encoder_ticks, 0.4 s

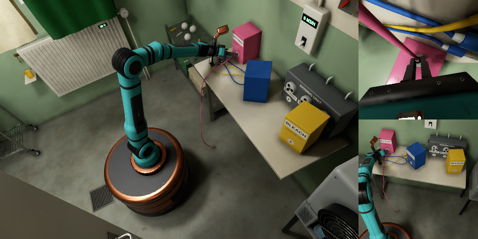R joints -37 11 111 -91 35 72, 782 377 855, 90 -5 -44, -23 79 -57, 14. Base. Camera 434 -787 1888, -6 59 -80, 97 -15 -19
1630,2177,3315,1016,2451,2864,14,0,0,2048

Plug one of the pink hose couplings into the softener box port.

1631,2177,3315,1017,2450,2862,33,0,0,2048
